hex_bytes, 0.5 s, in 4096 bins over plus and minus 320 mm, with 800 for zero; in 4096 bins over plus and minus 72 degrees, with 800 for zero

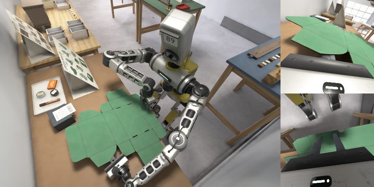R 64 782 517, -1 100 -1, 51 0 -86, 40. L -156 755 202, -68 11 73, 73 0 68, 0. Base. Camera 806, 2 79 62, 100 -3 0

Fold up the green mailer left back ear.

6378CE6FB7CF42278D604800800800800800800FFF800800800
